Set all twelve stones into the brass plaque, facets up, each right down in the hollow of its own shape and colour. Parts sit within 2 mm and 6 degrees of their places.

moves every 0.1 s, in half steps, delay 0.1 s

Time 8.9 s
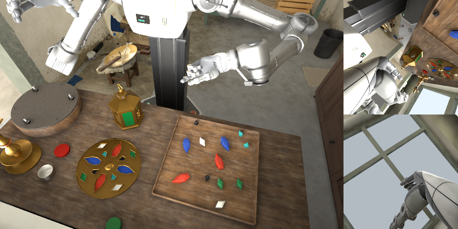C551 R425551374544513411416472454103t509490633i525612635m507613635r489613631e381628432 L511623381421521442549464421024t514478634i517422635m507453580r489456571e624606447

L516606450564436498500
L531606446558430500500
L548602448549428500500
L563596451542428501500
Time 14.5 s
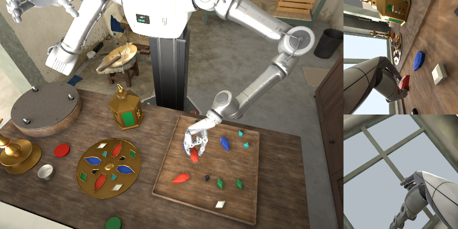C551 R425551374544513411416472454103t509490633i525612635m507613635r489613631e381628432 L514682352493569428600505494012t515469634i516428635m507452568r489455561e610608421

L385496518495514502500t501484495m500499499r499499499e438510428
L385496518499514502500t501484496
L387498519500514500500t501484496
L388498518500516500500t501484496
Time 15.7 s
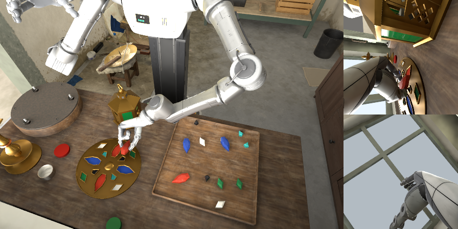C551 R425551374544513411416472454103t509490633i525612635m507613635r489613631e381627431 L444687361474575439594505466013t515469634i516428635m507451568r489454560e557610385

L446510509513508496500t501484495
L470502505511504496500t501484496
Lt501484496
L499498502t501484496
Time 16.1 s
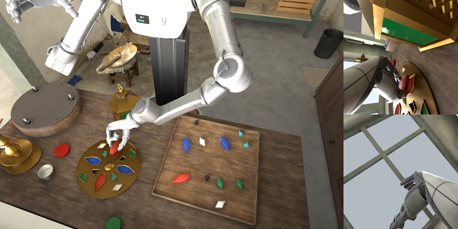C551 R425551374544513411416472454103t509490633i525612635m507613635r489613631e381627431 L436688362474580446593505463013t515469634i516428635m507451568r489454560e548607382

Lt501484495
Lt501484495
Lt501484495
Lt500484496
L502498501t500484496
Lt500484496
Lt500484495
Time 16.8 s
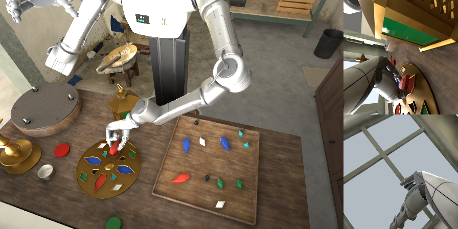C551 R425551374544513411416472454103t509490633i525612635m507613635r489613631e381627432 L436689362474580446593505463013t515469634i516428635m507451568r489454560e548608382

L501498503t500484495
Lt500484495
L501500503t500484496
L503506504498498499500t500484496
L503512504499496497500t500484496
L503516504499496497500t500484495
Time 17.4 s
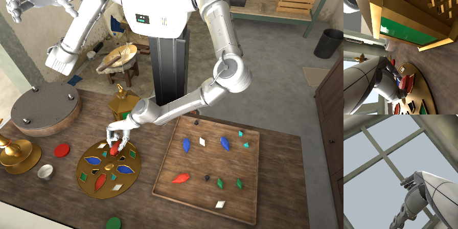C551 R425551374544513411416472454103t509490633i525612635m507613635r489613631e381627432 L437690362476580445593504464013t515469634i516428635m507451568r489454560e548608383

L501514503t500484495
L501512503t500484495
L499508502t500484496
Lt500484496
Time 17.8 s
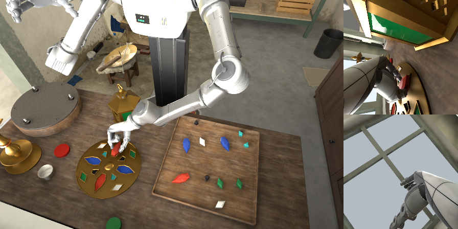C551 R425551374544513411416472454103t509490633i525612635m507613635r489613631e381627432 L437693362477580445594503465013t515469634i516428635m507451568r489454560e547611383

Lt500484496
Lt500484495
Lt500484495
Lt500488497i502512497
Lt500496499i501504499
L501496503t500501500i500499500
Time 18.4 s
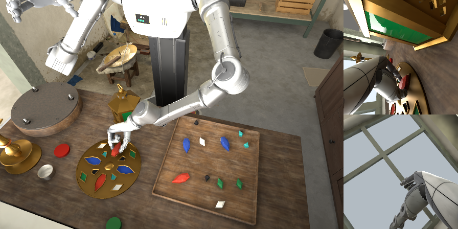C551 R425551374544513411416472454103t509490633i525612635m507613635r489613631e381627432 L437693362477580445594503465013t515470634i517428635m507451568r489454560e547611383

hold
Lt500501500i500499500
Lt500501500
Lt500503500i500497500
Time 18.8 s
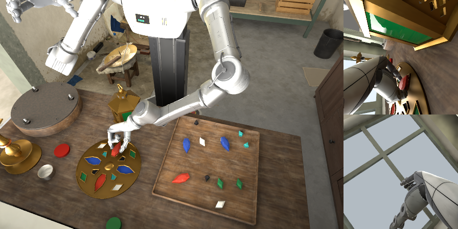C551 R425551374544513411416472454103t509490633i525612635m507613635r489613631e381627432 L437693362477580445594503465016t515471634i516426635m507451568r489454560e547611383

Li500497500
Lt500503500m500500501r500501501
Lt500503500m500501506r500502505
L500490500t500502500i500501500r500501506
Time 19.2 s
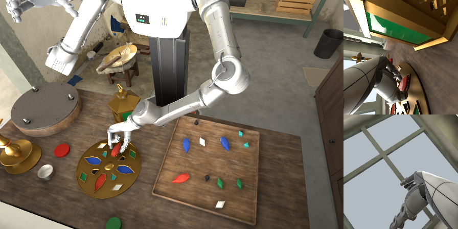C551 R425551374544513411416472454103t509490633i525612635m507613635r489613631e381627432 L437693362477580445594503465021t514474634i516423635m507452569r489455562e547611383

L502482501t500499500m500501511r501502510
L514472498497500501500t500497500
L530468493495500502500t501492499i501506499m500500504r500501503
L556468486489502504500t500499500i500501500m500500502r500500501
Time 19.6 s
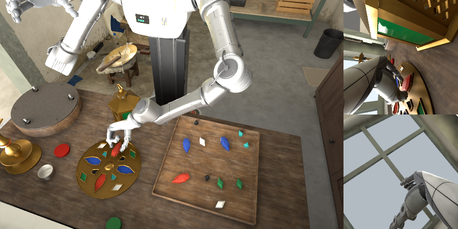C551 R424551374544513411416472454103t509490633i525612635m507613635r489613631e381627432 L439688361476579443594503465017t515472634i517425635m507453579r489457571e551607383

L577472481485502508500t500495499i500506499m499500500
L593478475482502509500t499503500i499499500m500500501
L602484471482502509500
L606490468486504506500
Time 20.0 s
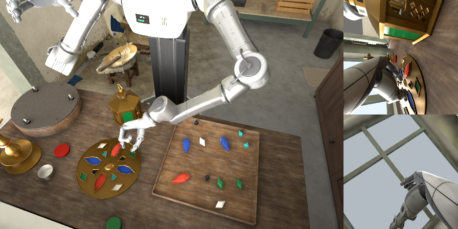C551 R425551374544513411416472454103t509490633i525612635m507613635r489613631e381627432 L457683356471571435593504463015t515472634i516426635m507453580r489457571e571611390

L606496468489504504500
L607498466
L605500465497502501500
L604500467
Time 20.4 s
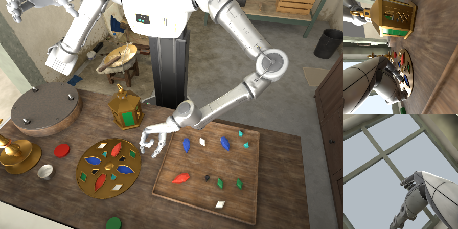C551 R425551374544513411416472454103t509490633i525612635m507613635r489613631e381627432 L479682349469567433592504461017t515473634i516426635m507453580r489457571e590614403

L603500469500502500500
L604498467500502500500
L601498468
L601500468500502500500e535512542
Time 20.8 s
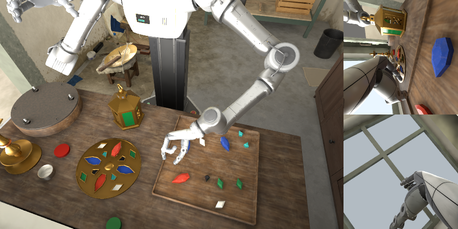C551 R425551374544513411416472454103t509490633i525612635m507613635r489613631e381627432 L500682342467567434591504459017t515473634i516426635m507453580r489457571e601615413

L602502466500502500500e529510537
L602504466500502500500e521506529
L601506468e516502522
L603512469500502500500e511502514
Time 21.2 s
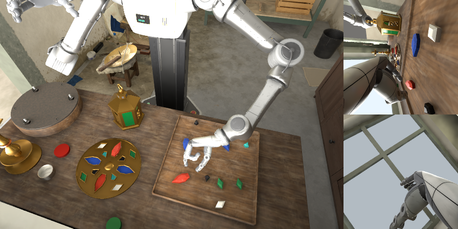C551 R425551374544513411416472454103t509490633i525612635m507613635r489613631e381627432 L522684335466567434591505458017t515473634i516426635m507453580r489457571e606616420

L600514470
L593516471500502500500
L581516473501502498500
L557514480504500496500
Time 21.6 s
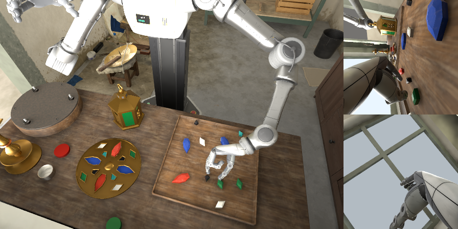C551 R425551374544513411416472454103t509490633i525612635m507613635r489613631e381628431 L542687329464567435590506456017t515473634i516426635m507453580r489457571e607617421

L533508488507500495500
L513502496
L504498500
L501498503501498498500
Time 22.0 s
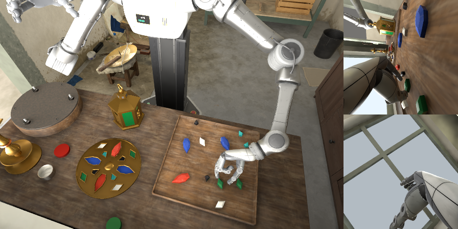C551 R425551374544513411416472454103t509490633i525612635m507613635r489613631e381628431 L546689327465570438590505456017t515473634i516426635m507453580r489457571e606617419

hold
hold
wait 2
L496496503
hold
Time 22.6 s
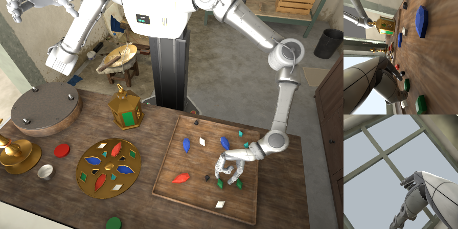C551 R425551374544513411416472454103t509490633i525612635m507613635r489613631e381628431 L546689327466571438590505457017t515473634i516426635m507453580r489457571e606616419

L496496503
hold
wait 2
L493502496500502500500
L487508491500504500500
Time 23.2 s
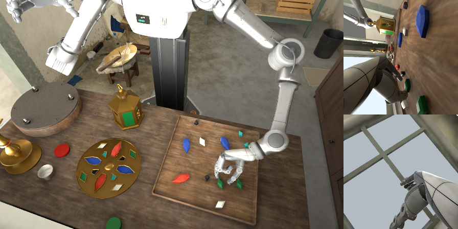C551 R425551374544513411416472454103t509490633i525612635m507613635r489613631e381628431 L546689327466571438590505456017t515473634i516426635m507453580r489457571e605617419

L485514490
L489516495t500499500
L496512500t501496500i500503500
L499506502t501492501i500507501
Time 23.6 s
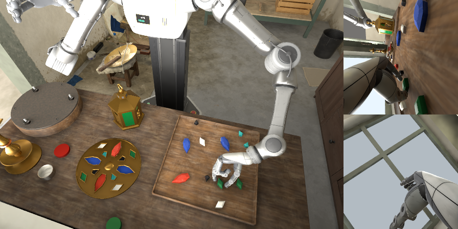C551 R425551374544513411416472454103t509490633i525612635m507613635r489613631e381628431 L544692325465571439589505455017t515473634i516426635m507453580r489457571e602620417

Lt501496500i501509500
Lt501497500i500504500
Lt501496500i500502500
L498498504t501493499i501505499
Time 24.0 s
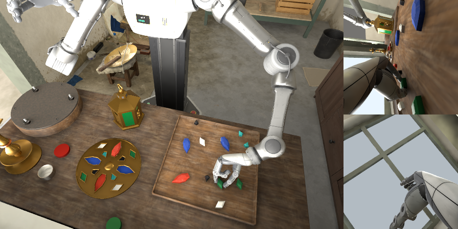C551 R425551374544513411416472454103t509490633i525612635m507613635r489613631e381628431 L544693325465571439589505455009t515468634i517432635m507453580r489457571e602620417

Lt501488497i502512497m500500497r500500497
Lt501485495i502517494
L499496502t501486495m500500496r500500497
L499488502t501484495i502517494m500500497r500500497
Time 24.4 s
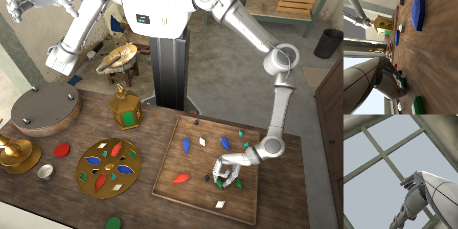C551 R425551374544513411416472454103t509490633i525612635m507613635r489613631e381628431 L544693325465571439589505455006t516466634i517434635m507453577r489457568e602620417

L496478503t502483495i503516495m500500497r500500497
L485470508497498501500t501483495m500500497r500500497
L469466513495496502500t501483495m500500497r500499497
L445464524494494504500t501484495m500500497r500499497
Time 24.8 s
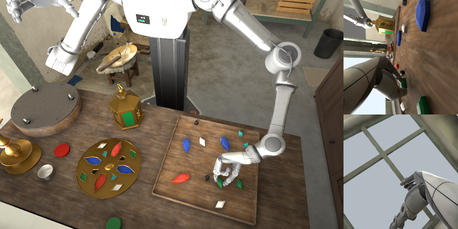C551 R425551374544513411416472454103t509490633i525612635m507613635r489613631e381628431 L542689325465570438590505456006t516466634i517434635m507453574r489457565e605617418

L423468533494492504500t502484495m500500497r500499497
L407474538495490502500t502484495m500500497
L397480540497490501500t502484495m500500497r500499498
L392486542499490502500t502484495m500499497
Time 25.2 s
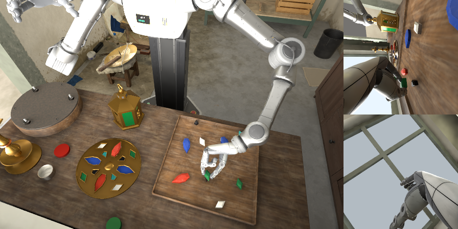C551 R425551374544513411416472454103t509490633i525612635m507613635r489613631e381628432 L526683331469567433592504461006t516466634i518434635m507453570r489455562e606616420

L392490542499490502500t502484495r500498499
L391496544500490500500t502484495
L392496542500490500500t502484495
L392498542500490500500t502484495
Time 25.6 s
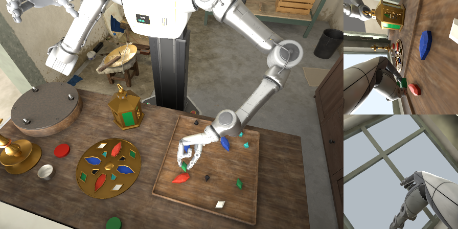C551 R425551374544513411416472454103t509490633i525612635m507613635r489613631e381627431 L504682339474567430595504469007t516466634i518434635m507452568r489453560e601616413

L393500543500488500500t502484495
L392502542499488502500
L392506542500490500500
L393510543500490500500
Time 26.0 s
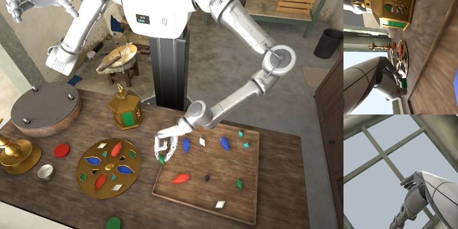C551 R425551374544513411416472454103t509490633i525612635m507613635r489613631e381627431 L482683347480567428597505477007t516466634i518434635m507452568r489453560e588615401

L394514541500490500500
L402518538502490501500
L413518535503490499500
L438514525505494498500
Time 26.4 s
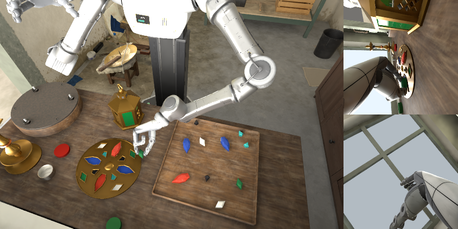C551 R425551374544513411416472454103t509490633i525612635m507613635r489613631e381627431 L461687355485567428599505484007t516466634i518434635m507452568r489453560e571620394

L461508516508496497500
L483502507507498499500
hold
hold
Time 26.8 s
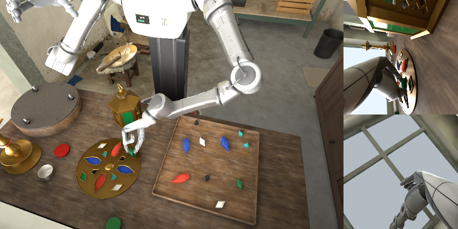C551 R425551374544513411416472454103t509490633i525612635m507613635r489613631e381627431 L454689357488571430599504487007t516466634i518434635m507452568r489453560e565621392

hold
L499498502
hold
L499498502499492502500
L499500502498480504500
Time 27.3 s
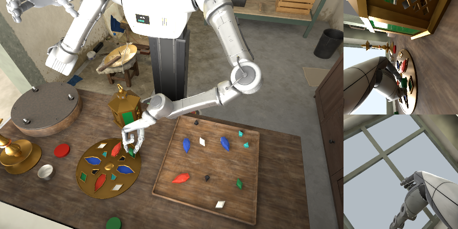C551 R425551374544513411416472454103t509490633i525612635m507613635r489613631e381627431 L454689357488571430599505488007t516466634i518434635m507452568r489453560e565621392

L498504504496478503500
L498510504497486501500
L499514502
L500514500
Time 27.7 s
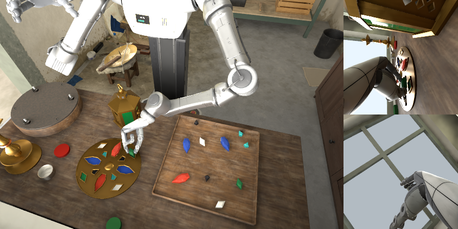C551 R425551374544513411416472454103t509490633i525612635m507613635r489613631e381627431 L454690357495570429600506500007t516466634i518434635m507452568r489453560e563627394

L499512502
L501510503
L501506503
hold
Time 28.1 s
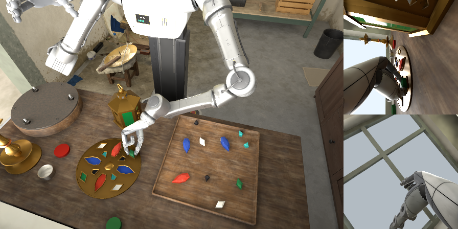C551 R425551374544513411416472454103t509490633i525612635m507613635r489613631e381627431 L454693357495570429600506500007t516466634i518434635m507452568r489453560e563628395

hold
L499498502t502488497i501512497
Lt501496499i500504499
L499496502t500501500i500500499
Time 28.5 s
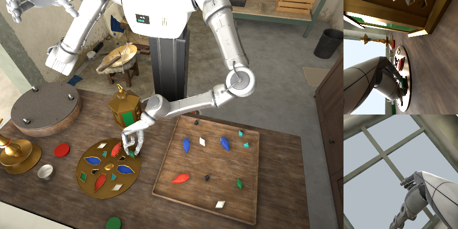C551 R425551374544513411416472454103t509490633i525612635m507613635r489613631e381627431 L454693357495570428600506500007t516466634i517434636m507452568r489453560e563628395

Li501499500
Lt500501500i500499500
Li500499500
Lt500503500i500498500
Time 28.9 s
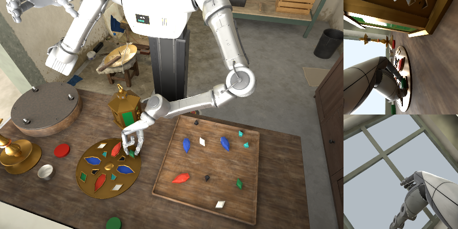C551 R425551374544513411416472454103t509490633i525612635m507613635r489613631e381627431 L454693357495570429600506500010t515468634i517432636m507452568r489453560e563628395

Lt499504500i500497500
Li500497500m500500501
Lt500501500i499498500m500501506r500502505
L502498501m500502508r500503507
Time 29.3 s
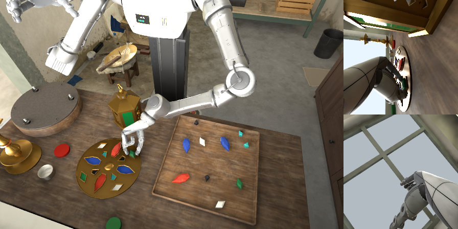C551 R425551374544513411416472454103t509490633i525612635m507613635r489613631e381627431 L454693357495570428600506500015t515472634i517429636m507452569r489454561e563628395

L502500501i499499500m500502508r500503507
Lm500500505r500501506
Lm499499504
Lm499500502r500500503
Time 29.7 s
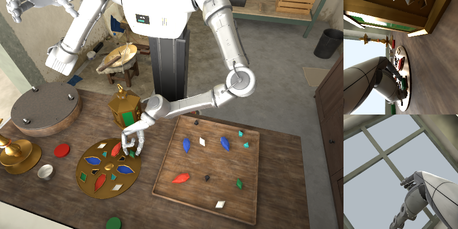C551 R425551374544513411416472454103t509490633i525612635m507613635r489613631e381627431 L454693357495570428600506500014t515471634i516427636m507453577r489456570e563628395

Lm500500502
L501492503m500500502
L501486503
L507478504t500502500i500498500e504478491
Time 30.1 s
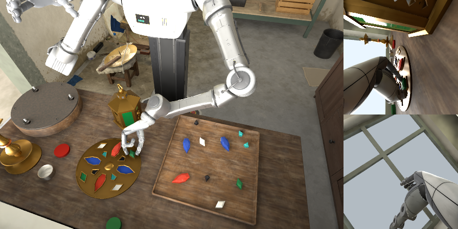C551 R425551374544513411416472454103t509490633i525612635m507613635r489613631e381627431 L454692357495570428600506500014t515471634i516427636m507453580r489457571e563628394

L521470506498500499500
L541466512496500500500
L563466516494498499500
L581472521494498499500
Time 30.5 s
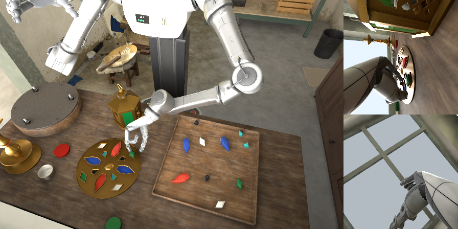C551 R425551374544513411416472454103t509490633i525612635m507613635r489613631e381627432 L462686359496568427600506500017t515473634i516425636m507453580r489457571e571622395

L596478524e585472532
L602486524498498499500e588468538
L604492525e588468544
L602496524500498500500e584472551
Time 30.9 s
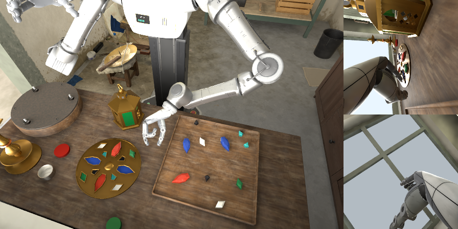C551 R425551374544513411416472454103t509490633i525612635m507613635r489613631e381627432 L482682364497567426600506501017t515473634i516425636m507453580r489457571e589616403

L602500524500498500500e581470557
L602504524
L602506524501498498500
L602512524501496498500
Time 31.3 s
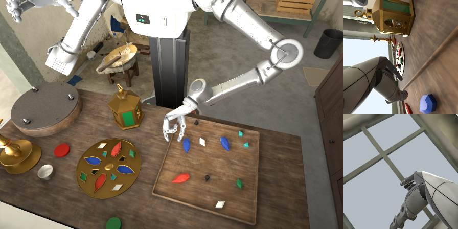C551 R425551374544513411416472454103t509490633i525612635m507613635r489613631e381628432 L504683369498567426600506502017t515473634i516425636m507453580r489457571e606610416

L600514524
L597518524e550468561
L589518523501498498500e540470554
L570516517504498500500e530476542
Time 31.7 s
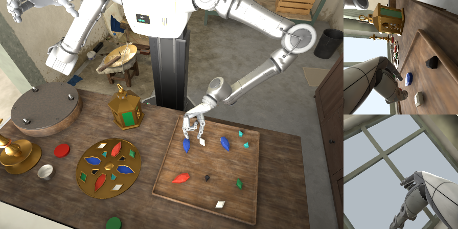C551 R425551374544513411416472454103t509490633i525612635m507613635r489613631e381628432 L524687374499567426600505504017t515473634i516425636m507453580r489457571e617603430

L546512510509498500500
L527506505
L510502503505500498500
hold
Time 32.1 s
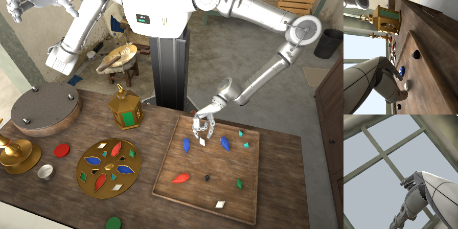C551 R425551374544513411416472454103t509490633i525612635m507613635r489613631e381628432 L531689375500571429600505505017t515473634i516425636m507453580r489457571e620600433

hold
hold
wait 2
L495496502
hold
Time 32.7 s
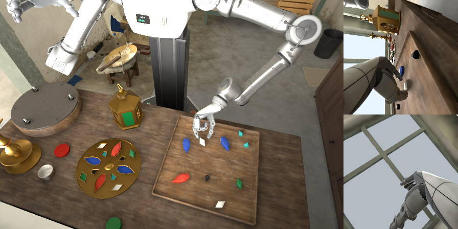C551 R425551374544513411416472454103t509490633i525612635m507613635r489613631e381628432 L531689375500571430600504504017t515473634i516425636m507453580r489457571e620600433

hold
hold
L497504492
L495510484497500501500
L494514486
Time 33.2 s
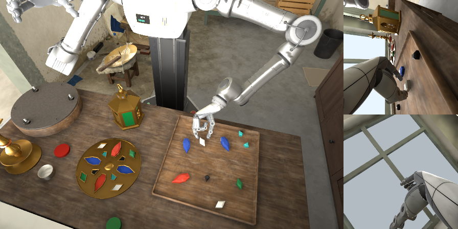C551 R425551374544513411416472454103t509490633i525612635m507613635r489613631e381628432 L530689374500571430600505504017t515473634i516425636m507453580r489457571e619602432

L496516491t501498500i500503500
L497512496t501494500i500506500
L500506500i500506500
L499502502t501495500i500506500
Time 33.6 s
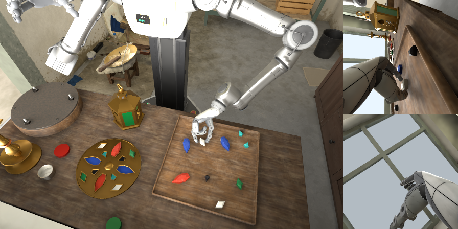C551 R425551374544513411416472454103t509490633i525612635m507613635r489613631e381628432 L530693372500570429600505504012t515470634i517429636m507453580r489457571e618605432

L498500504t501496500i500505500
Lt500498499i500504499
Lt500492498i501509497m500500498r500500498
Lt501486496i502514495m500500496r500500497
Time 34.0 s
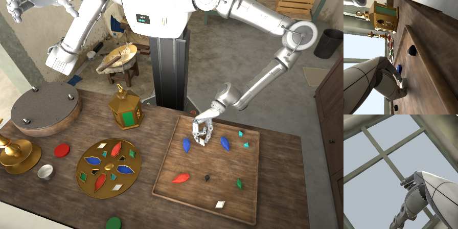C551 R425551374544513411416472454103t509490633i525612635m507613635r489613631e381628432 L530693372500570429600505504008t516467634i516433636m507453580r489457571e618605432

Lt501484495i502515495r500500497
Lt501484495m500500497r500500497
Lt501484495i502515495m500500497r500500497
Lt501485496m500500497r500500497
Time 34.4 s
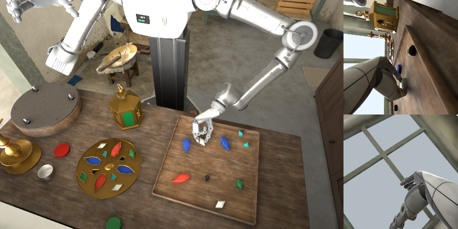C551 R425551374544513411416472454103t509490633i525612635m507613635r489613631e381628432 L530693372500570429600505504006t516466634i517434635m507453576r489457567e618605432

L501498503t501485496m500500497r500500497
Lt501485495m500500497r500499497
Lt501485495m500500497r500499497
Lt501485495m500500497r500499497
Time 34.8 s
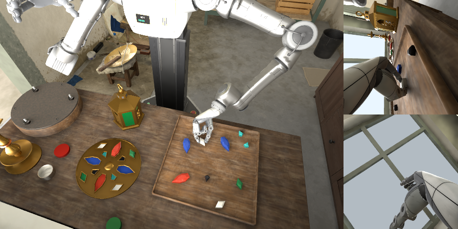C551 R425551374544513411416472454103t509490633i525612635m507613635r489613631e381628432 L530693372500570429600505504006t516466634i517434635m507453572r489456563e619605433

Lt501485496m500500497r500499498
L499494502t501485496m500499497
L499484502t501485496r500498499
L491474500t501485495
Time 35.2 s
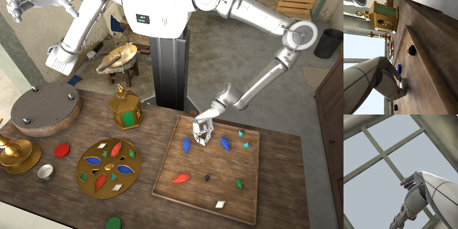C551 R425551374544513411416472454103t509490633i525612635m507613635r489613631e381628432 L530693372500570429600505504007t516466634i517434635m507452569r489455561e619604433

L478468500497502501500t501485495
L456466494494506499500t501485495
L434466489491510500500t501485495e474504458
L415470482493514501500t501485496
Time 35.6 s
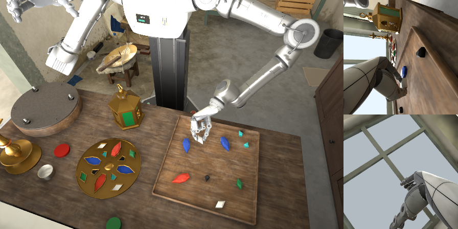C551 R425551374544513411416472454103t509490633i525612635m507613635r489613631e381628432 L524687371498569427600505501007t516466634i517434635m507452568r489453560e616603428

L403476478497516501500t501485496
L398484476500518500500t501485496
L396488475500522500500t501485495i503515495
L397492477498524499500t501485495
